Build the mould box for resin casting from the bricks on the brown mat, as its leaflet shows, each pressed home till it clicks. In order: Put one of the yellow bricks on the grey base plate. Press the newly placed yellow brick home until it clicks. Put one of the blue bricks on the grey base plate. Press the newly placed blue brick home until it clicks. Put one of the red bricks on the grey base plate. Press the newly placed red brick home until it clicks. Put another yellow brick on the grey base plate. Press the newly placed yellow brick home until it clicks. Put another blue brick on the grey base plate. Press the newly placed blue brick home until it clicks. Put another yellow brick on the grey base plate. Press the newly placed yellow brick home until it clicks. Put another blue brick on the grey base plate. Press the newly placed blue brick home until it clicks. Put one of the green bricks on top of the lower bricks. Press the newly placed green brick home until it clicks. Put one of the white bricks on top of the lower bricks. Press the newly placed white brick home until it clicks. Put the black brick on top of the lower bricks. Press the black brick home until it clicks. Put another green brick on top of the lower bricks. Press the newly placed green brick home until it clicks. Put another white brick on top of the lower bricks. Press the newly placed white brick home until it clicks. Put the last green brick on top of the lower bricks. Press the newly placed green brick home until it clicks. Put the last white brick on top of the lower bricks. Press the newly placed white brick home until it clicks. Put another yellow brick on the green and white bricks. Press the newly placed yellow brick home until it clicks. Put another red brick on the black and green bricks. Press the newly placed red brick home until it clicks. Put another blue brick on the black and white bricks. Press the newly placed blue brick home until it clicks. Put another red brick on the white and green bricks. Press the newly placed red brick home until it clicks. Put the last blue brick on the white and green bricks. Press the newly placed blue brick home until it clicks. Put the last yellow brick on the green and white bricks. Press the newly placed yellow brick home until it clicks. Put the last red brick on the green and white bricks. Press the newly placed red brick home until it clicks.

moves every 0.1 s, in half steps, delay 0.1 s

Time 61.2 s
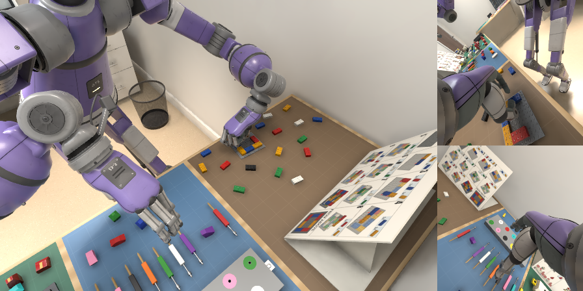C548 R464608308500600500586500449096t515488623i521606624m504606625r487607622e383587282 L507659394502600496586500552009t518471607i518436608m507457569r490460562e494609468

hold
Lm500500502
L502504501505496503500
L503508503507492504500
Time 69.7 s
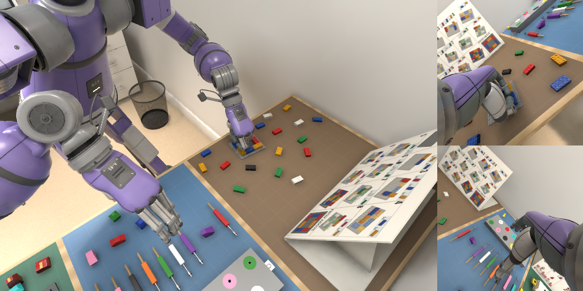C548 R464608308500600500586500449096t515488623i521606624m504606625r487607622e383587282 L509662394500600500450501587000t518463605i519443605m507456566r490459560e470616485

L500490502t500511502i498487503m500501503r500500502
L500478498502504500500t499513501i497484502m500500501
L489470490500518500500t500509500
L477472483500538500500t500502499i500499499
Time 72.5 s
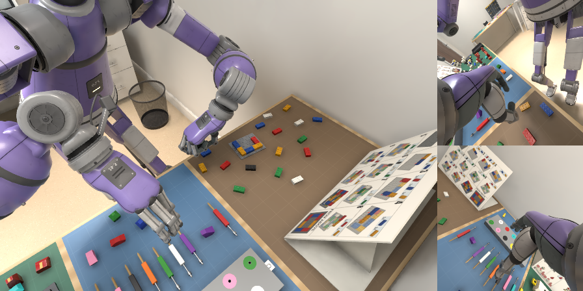C548 R464608308500600500586500449096t515488623i521606624m504606625r487607622e383587282 L481642372501600500590500543016t517475607i517431608m507457574r490460566e499612449

L500590498t500498500i500503500
L502664500500502500500t500496500i500505500
L499636502
L500554502t501497500i501505500
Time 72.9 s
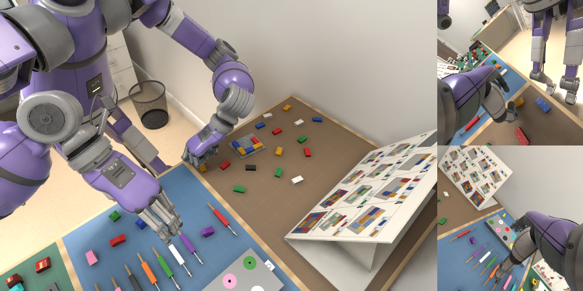C548 R464608308500600500586500449096t515488623i521606624m504606625r487607622e383587282 L481662372500600500591500542012t517473607i517434608m507457574r490460566e493618450

L500508500500500498500t500498500i500505500
Lt500498500i501505500
Lt500497500i501505500
Lt500497500i501505500
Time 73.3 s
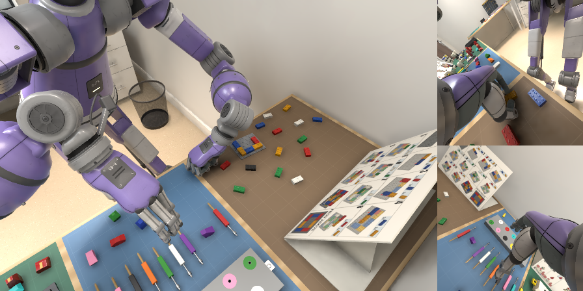C548 R464608308500600500586500449096t515488623i521606624m504606625r487607622e383587282 L481665372500600500591500542006t517470607i518440608m507457574r490460566e493618450

Lt500501499i500501499
L500498500t500498498i500503498m500500499r500500499
L500488500t501494497i501505496m500500497r500500497
L500474500500498500500t501492497i501507497
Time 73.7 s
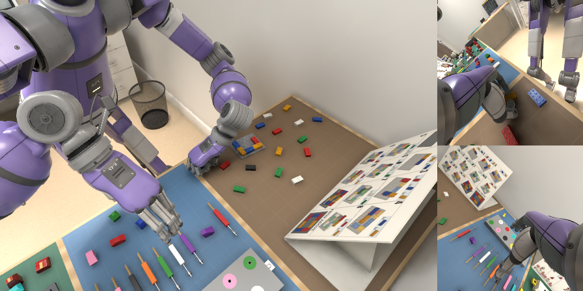C548 R464608308500600500586500449096t515488623i521606624m504606625r487607622e383587282 L481665372500600500591500542005t517469606i518441608m507457574r490460565e493618450

L511464510500482500500i501507496m500500497r500500497
L526462521500462500500t500493497i501509496m500500497r500500497
L542474537500440500500i502509496m500500497
L550492543500426502500m500500497r500500497
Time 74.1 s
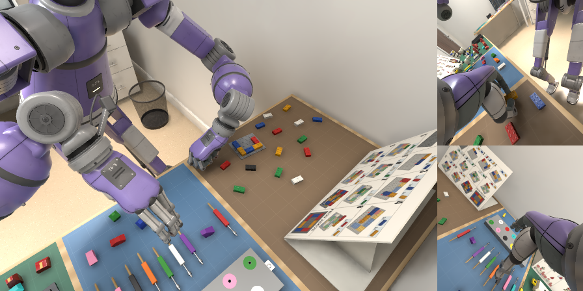C548 R464608308500600500586500449096t515488623i521606624m504606625r487607622e383587282 L485658374501600500582500558004t518468606i518441608m507456570r490460561e493615459

L555500548500418502500
L557500550500418500500m500500497r500499497
L557500550500416498500
L555500548500418498500i501509495m500500497r500499498
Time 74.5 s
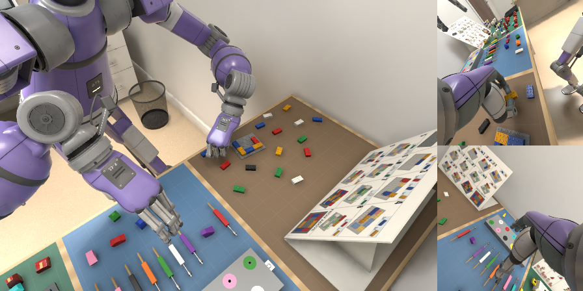C548 R464608308500600500586500449096t515488623i521606624m504606625r487607622e383587282 L495657383500600501543500590004t518467607i519441609m507456567r490459558e488611474

L557502550500416500500e458482564
L555502548500418500500
L547506542500428500500m500499499r500499499
L542510535500440500500
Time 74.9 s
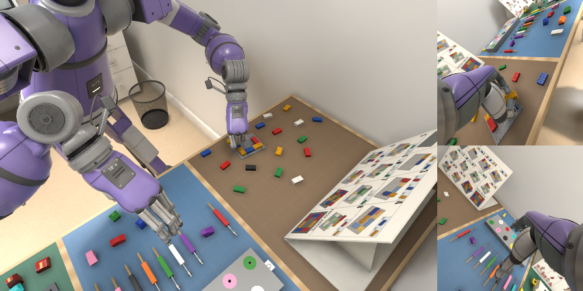C548 R464608308500600500586500449096t515488623i521606624m504606625r487607622e383587282 L507657395500600500479500598004t518468607i518441608m507456564r490458557e478607489

L531514525500456500500
L518516516500470500500
L508512508
hold
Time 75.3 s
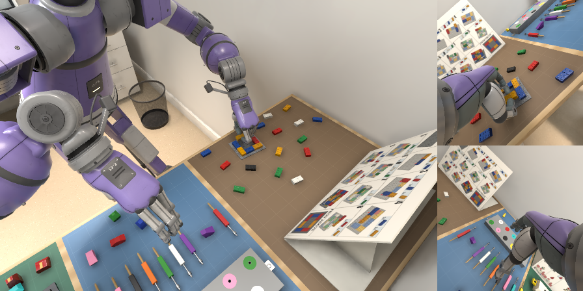C548 R464608308500600500586500449096t515488623i521606624m504606625r487607622e383587282 L513660399499600500454500589004t518468607i518441608m507456563r490457556e474609490

L502500500501500498500
hold
hold
L498508500500498500500
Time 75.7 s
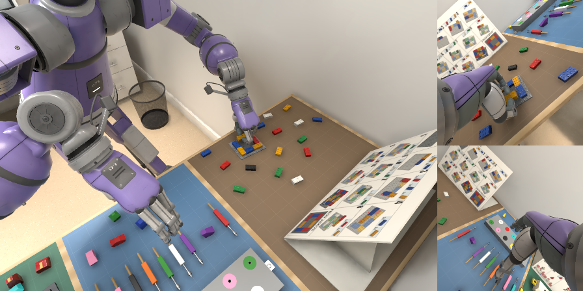C548 R464608308500600500586500449096t515488623i521606624m504606625r487607622e383587282 L513660400500600500452500588004t518468607i518441608m507456563r490457556e473609490

L498516500
L496518499
L497510497
L498508499
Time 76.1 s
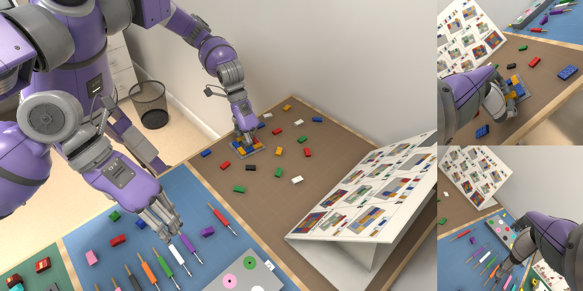C548 R464608308500600500586500449096t515488623i521606624m504606625r487607622e383587282 L513663399500600500451500587004t518468607i518441608m507456563r490457556e472611489

L498508500
L498510500
L500506500500500502500
L500500500
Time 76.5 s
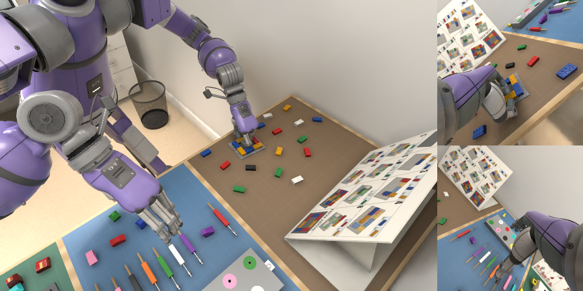C548 R464608308500600500586500449096t515488623i521606624m504606625r487607622e383587282 L512664399500600500451500587004t518468607i518441608m507456563r490457556e472611489

L500494500
L500492500
hold
hold
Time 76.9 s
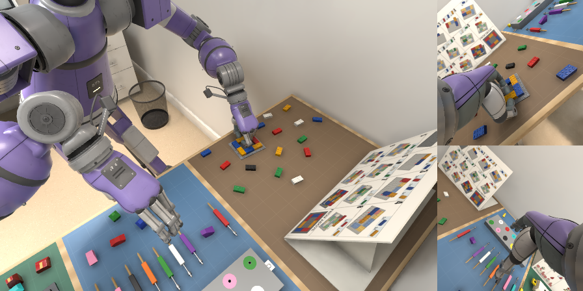C548 R464608308500600500586500449096t515488623i521606624m504606625r487607622e383587282 L512663399499600500451499587004t518468607i518441608m507456563r490457556e472611489

L500500500
hold
L500504500500498500500
L498506500500496498500
L498508500
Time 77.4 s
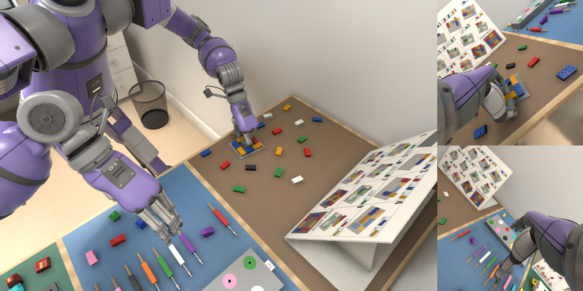C548 R464608308500600500586500449096t515488623i521606624m504606625r487607622e383587282 L512663399500600500451500587004t518468607i518441608m507456563r490457556e472611489

L500506500
hold
hold
L500500500
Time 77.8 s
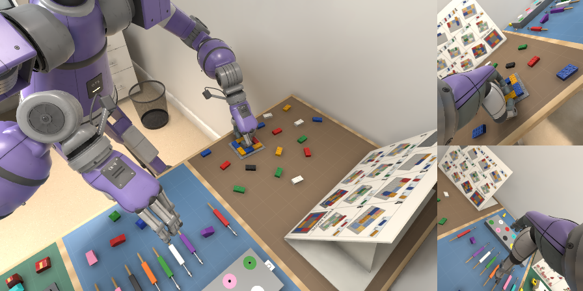C548 R464608308500600500586500449096t515488623i521606624m504606625r487607622e383587282 L512664399500600500450500586004t518468607i518441608m507456563r490457556e471612489

L498496500502498500500
L498500500
L500504500
L500508500
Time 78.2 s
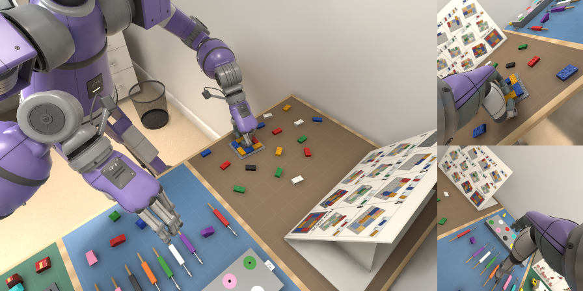C548 R464608308500600500586500449096t515488623i521606624m504606625r487607622e383587282 L512664399501600501449500586004t518468607i518441608m507456563r490457556e471612489

hold
L500500500
L500494500
L500494500
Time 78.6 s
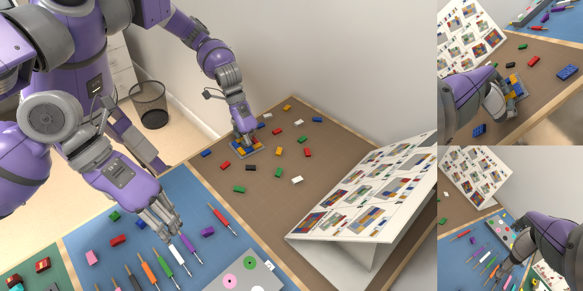C548 R464608308500600500586500449096t515488623i521606624m504606625r487607622e383587282 L512664399501600501449500586004t518468607i518441608m507456563r490457556e471612489

hold
hold
L500500500501500498500
L500502500501498498500
L498504500
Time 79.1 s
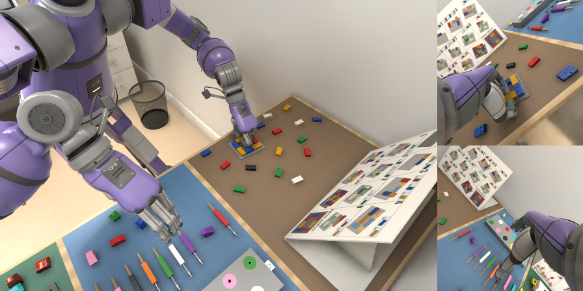C548 R464608308500600500586500449096t515488623i521606624m504606625r487607622e383587282 L512663399502600501449500586004t518468607i518441608m507456563r490457556e471612489

L498508500
L500508500
L500506500
L500500500
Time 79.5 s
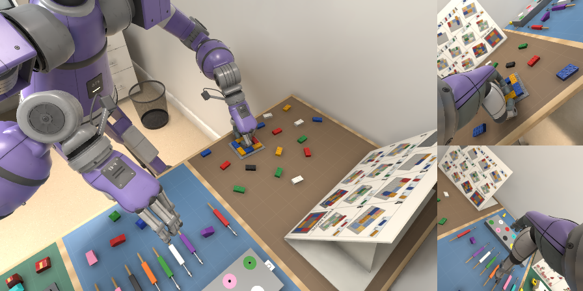C548 R464608308500600500586500449096t515488623i521606624m504606625r487607622e383587282 L512664399502600501448500586004t518468607i518441608m507456563r490457556e470612489

L500494500
L500494500
hold
hold
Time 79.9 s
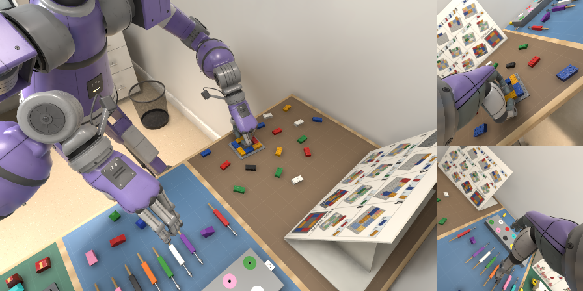C548 R464608308500600500586500449096t515488623i521606624m504606625r487607622e383587282 L512663399502600501448500586004t518468607i518441608m507456563r490457556e471612489

hold
L502500500
L501502498
L500504498
L500508500
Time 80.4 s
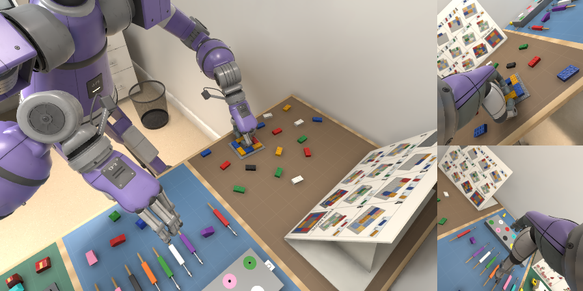C548 R464608308500600500586500449096t515488623i521606624m504606625r487607622e383587282 L512663399502600501448500586004t518468607i518441608m507456563r490457556e471613488

L500508500500500498500
L500506500
L500500500
L500494500
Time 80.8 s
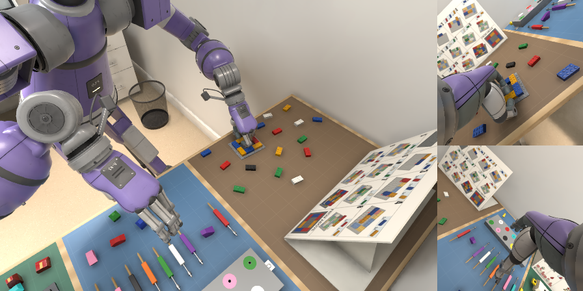C548 R464608308500600500586500449096t515488623i521606624m504606625r487607622e383587282 L512664399503600501448500586004t518468607i518441608m507456563r490457556e470613488

L500492500
hold
hold
hold
L500504500t500497498i501505497
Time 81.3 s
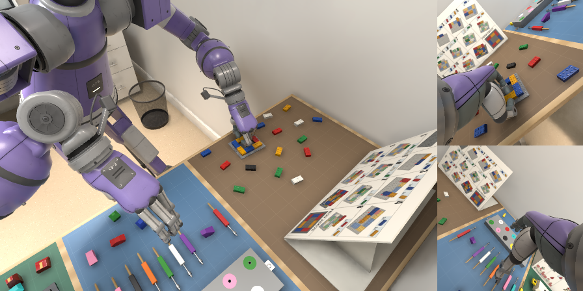C548 R464608308500600500586500449096t515488623i521606624m504606625r487607622e383587282 L512663399502600501448500586004t518468607i518441608m507456563r490457556e471612489

L500508500t500501500i500501500
Li500499500
L500498500t500502500i500498500
L500484500t500503501i500497500
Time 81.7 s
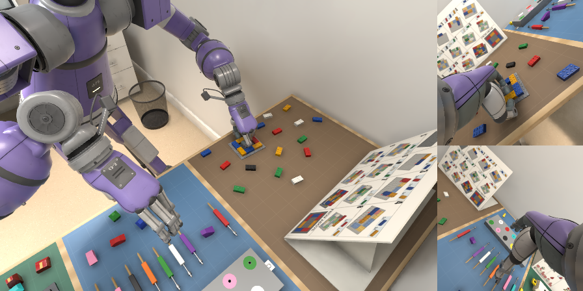C548 R464608308500600500586500449096t515488623i521606624m504606625r487607622e383587282 L512664399503600501448500586006t518469607i518440609m507456563r490457556e470613488

L500474500t500503501i500497500
L500478500t500502500i499496500m500500502r500501502
Lt500499499i499498499m500501506r500501505
Lm500502507r500502506
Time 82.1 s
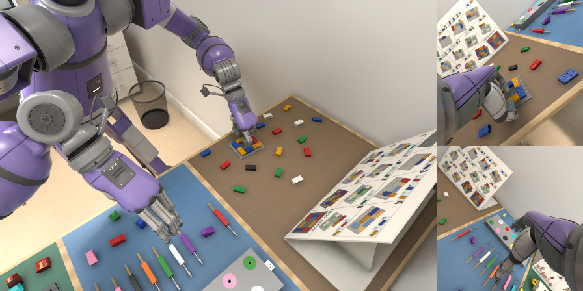C548 R464608308500600500586500449096t515488623i521606624m504606625r487607622e383587282 L512660399503600501448500586011t518471607i518436608m507456566r490458558e471611489

Lm500501507r500502506
L500500500500508502500t500497500i501503500m499500506r500501506
L498502499500544502500t500498499i500501499r500500504
L500500498500582502500t500496499i501503499m500499500r500499500e565442507
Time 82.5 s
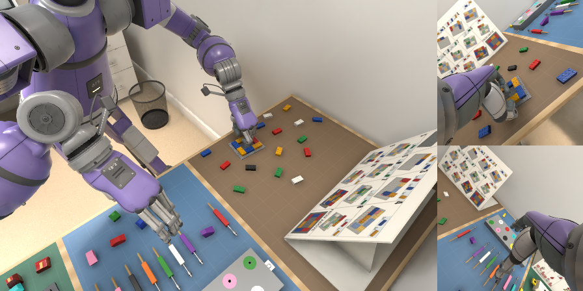C548 R464608308500600500586500449096t515488623i521606624m504606625r487607622e383587282 L512660399502600501459500591006t518469606i518437608m506457574r490460565e475609490

L502500501500604502500t500498500i500502500m500499501r500500501
L502498501500608502500t500500499i500502500m500499500r500500501
L500498500499610502500t500501501i500501501m500500501
L497498497499610504500t500501500i500501500
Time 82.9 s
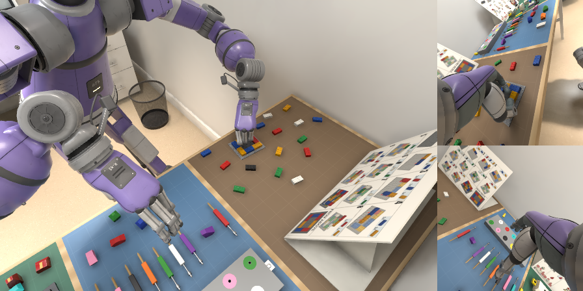C548 R464608308500600500586500449096t515488623i521606624m504606625r487607622e383587282 L512660399502600501532499595005t518467606i518439608m506456574r490460566e488602485

L497498497499610504500t500497499i500503499m500500498r500500498
L499498496500604502500t500499500i500501500m500500501r500500499
L500498498500568502500t500497499i500503499m500500499r500500499
Lt500500501i500499501m500500501r500500501
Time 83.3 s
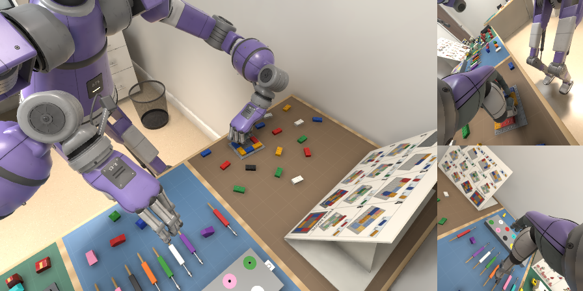C548 R464608308500600500586500449096t515488623i521606624m504606625r487607622e383587282 L512660399500600499584500555002t518466606i518441607m506457574r490460565e496605471

hold
Lm500500501
hold
L500506498
L500514500
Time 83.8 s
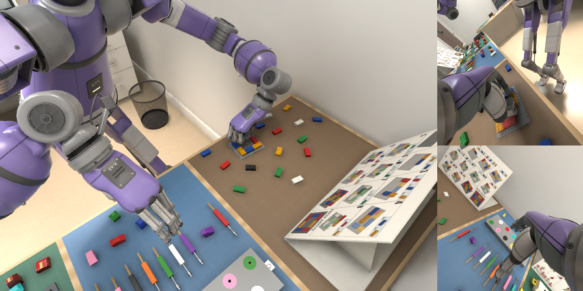C548 R464608308500600500586500449096t515488623i521606624m504606625r487607622e383587282 L512660399500600500585500553003t518466606i518440608m506457574r490460566e496606470

L498526500
L498534500
L499534502
L499534504t500501502
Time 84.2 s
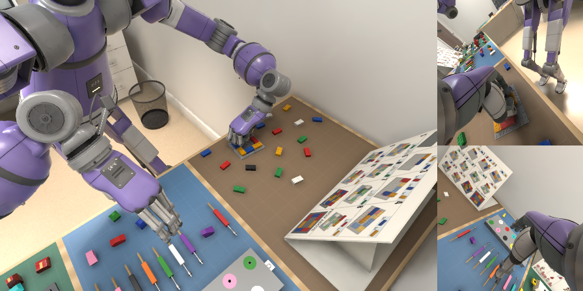C548 R464608308500600500586500449096t515488623i521606624m504606625r487607622e383587282 L511662398500600499585501553001t518465605i519441606m506457574r490460566e496607469

hold
Lt500500502i499499503
Lt500498501i499501502m500500497r500500497
Lt501497501i500502502
Lt501497501i500502502m500500497r500500497
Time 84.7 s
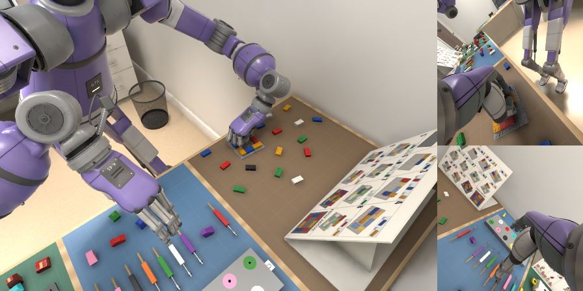C548 R464608308500600500586500449096t515488623i521606624m504606625r487607622e383587282 L511663398500600499585501553000t517463603i519442603m506456573r490460564e496607469

L501528506m500500497r500500497
L499520504m500500497
L499512504m500500497r500500497
L501506504m500500497r500499497
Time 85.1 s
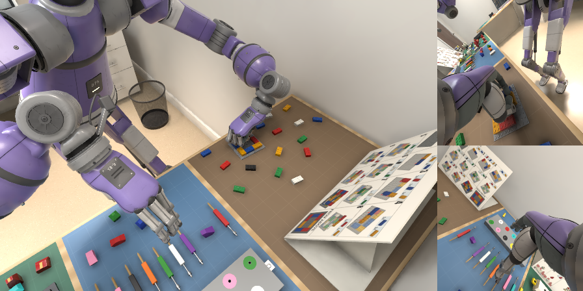C548 R464608308500600500586500449096t515488623i521606624m504606625r487607622e383587282 L511663398500600499585501553000t518461603i519443603m506456568r490460561e496607469

L500502502t500500502m500500497
L500502502t500502502i500500503m500500497r500499498
L500502502t500503502m500499498r500499499
Li500498502m500499500r500499500
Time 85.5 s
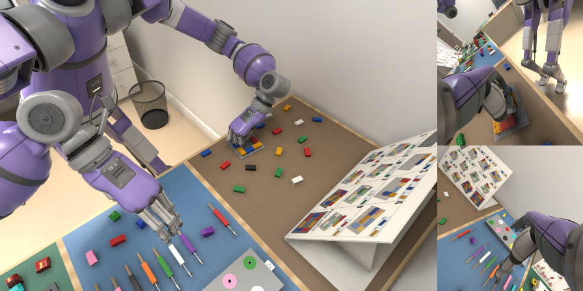C548 R464608308500600500586500449096t515488623i521606624m504606625r487607622e383587282 L511662398500600500585500553000t518462605i519444605m507456565r490458558e496607469

Lt500503501i499498502m500500503r500500502
L500502502r500501503
L500490502t500504501i499495502m500501504r500501503
L501476504500498500500t500507502i499491502m500500502r500501505
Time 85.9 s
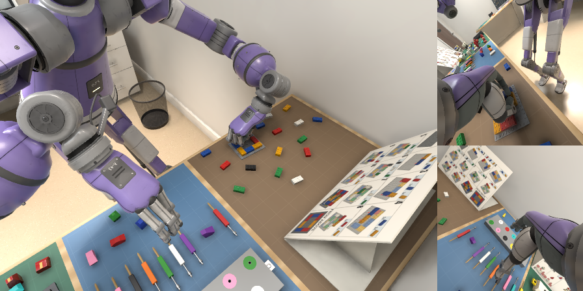C548 R464608308500600500586500449096t515488623i521606624m504606625r487607622e383587282 L511662398500600500585500553000t518464605i519443606m507456567r490459560e496607469

L506468509500484500500t499508500i498490501m500500502r500501505
L512472516500466500500t499508500i499492500m500500505r500501504
L522482523500444500500t499506500
L527494528500432500500r500500501
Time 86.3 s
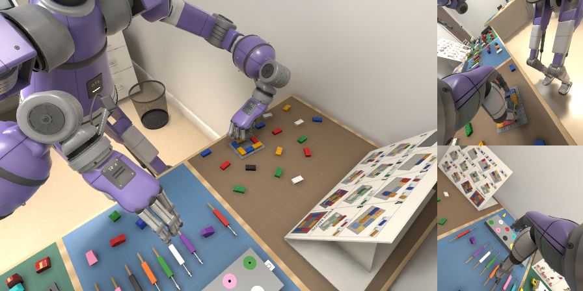C548 R464608308500600500586500449096t515488623i521606624m504606625r487607622e383587282 L513656401500600500570500571015t517474606i517431608m507457573r490460565e494603477

L528500532500426500500
L531502534500422500500
L531500534500422500500
L528500532500424500500
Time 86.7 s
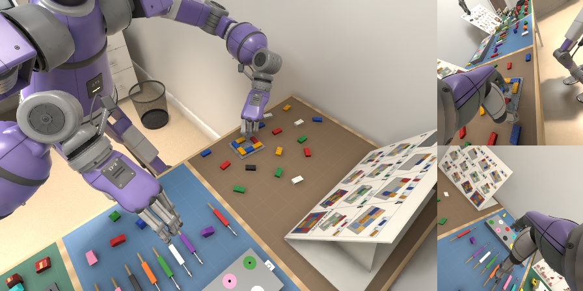C548 R464608308500600500586500449096t515488623i521606624m504606625r487607622e383587282 L519656407500600500530500595017t517475606i517431608m507456574r490460566e489598487

L528502532500424500500
L528506532500424500500
L526512529500430498500
L522518521498444499500
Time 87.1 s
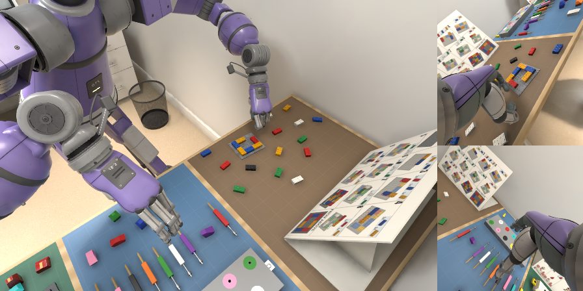C548 R464608308500600500586500449096t515488623i521606624m504606625r487607622e383587282 L525657415500600501471499596017t517476606i517431608m507456574r490460566e483587498

L516524515498460500500
L509528510500474500500
L504520507500486500500
hold
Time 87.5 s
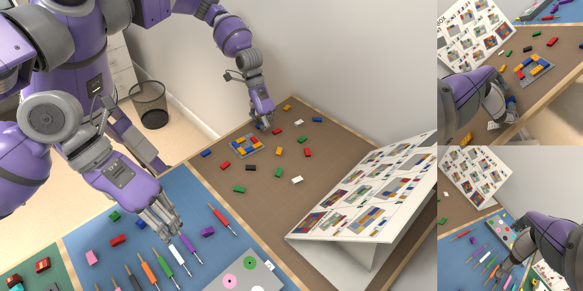C548 R464608308500600500586500449096t515488623i521606624m504606625r487607622e383587282 L528662417500600500452500588017t517476606i517431608m507456574r490460566e481589499

hold
hold
L500512500t501495500i501505500
L500522500502498500500
L500518500i500505500
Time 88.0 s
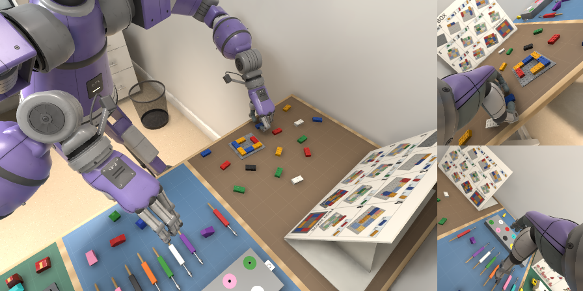C548 R464608308500600500586500449096t515488623i521606624m504606625r487607622e383587282 L528664417500600500451500587012t517472606i518434608m507456574r490460566e480592498

L500506500i500505500
Lt500499500i500505500
Lt500498500i501505500
Lt500497500i501505500
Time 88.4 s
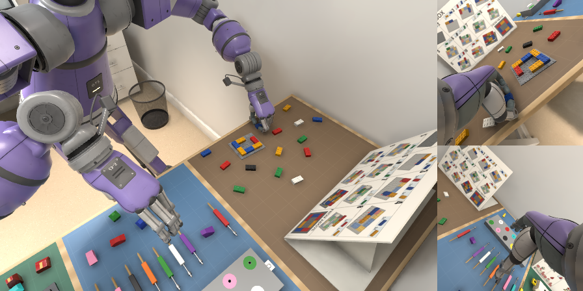C548 R464608308500600500586500449096t515488623i521606624m504606625r487607622e383587282 L528665417500600500451500587007t518470606i518440608m507456574r490460566e480592498

Lt500496500i501505500
Lt500499499i500501499
L500498500t500497498i500504497m500500498r500500498
L500488500t501494496i501506495m500500497r500500497
L499474494t501493497m500500497
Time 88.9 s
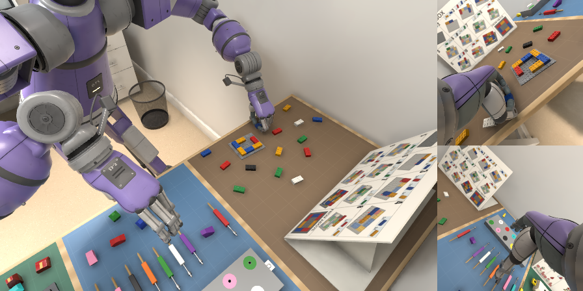C548 R464608308500600500586500449096t515488623i521606624m504606625r487607622e383587282 L528665417500600500451500587005t518469606i518441608m507456574r490460566e480592498

L485468479500498500500t501493497i502509496m500500497r500500497
L470472460t500493497m500500497r500500497
L458486446500496500500m500500497
L457498443498494500500m500500497r500500497
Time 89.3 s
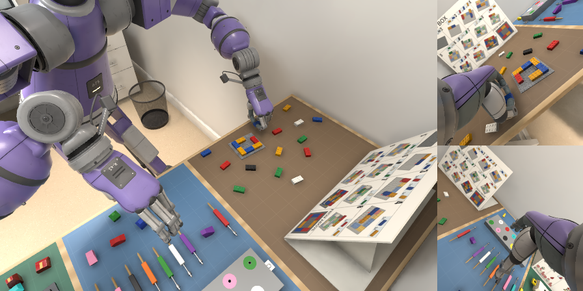C548 R464608308500600500586500449096t515488623i521606624m504606625r487607622e383587282 L524659412500600500450500586004t518468606i519441608m507456569r490460561e479595497

L464506455
L476508471500498500500m500500497r500499497
L488506484
Lm500500497r500499498
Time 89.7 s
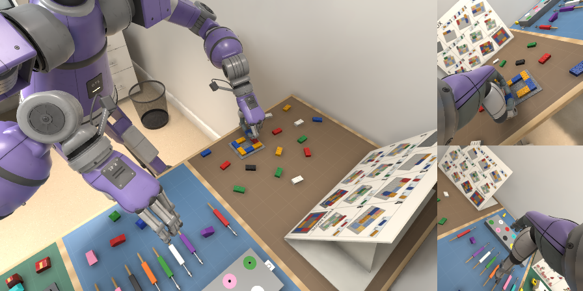C548 R464608308500600500586500449096t515488623i521606624m504606625r487607622e383587282 L517660403500600500447500585004t518467607i519441608m507456566r490459558e477603493

hold
hold
L500510500500496500500m500499499r500498499
L498516500501494498500
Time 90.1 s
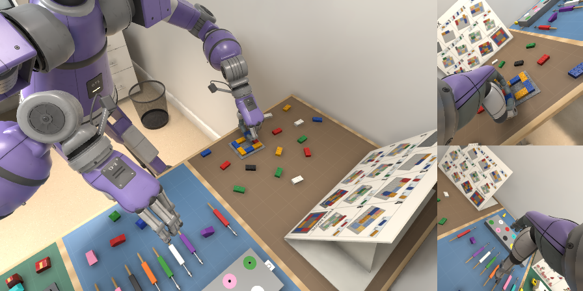C548 R464608308500600500586500449096t515488623i521606624m504606625r487607622e383587282 L517661403500600500446500584004t518467607i519441608m507456563r490458556e477604493

L498516499
L499510494
L499508496
L500508498
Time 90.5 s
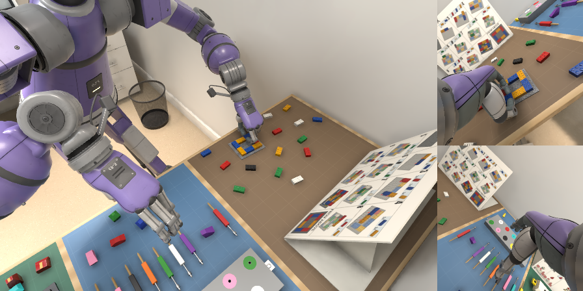C548 R464608308500600500586500449096t515488623i521606624m504606625r487607622e383587282 L517663402501600501445500583004t518467607i519441608m507455563r490457556e476606491

L500508500
L500506500
L500500500
L500492500
hold
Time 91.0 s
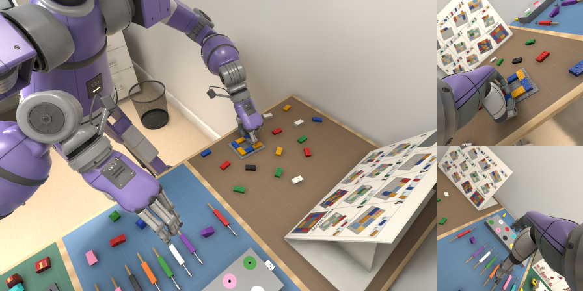C548 R464608308500600500586500449096t515488623i521606624m504606625r487607622e383587282 L517664402501600501445500583004t518467606i519441608m507455563r490457556e475606491

L500494500
hold
hold
L500504500t500495497i501507496
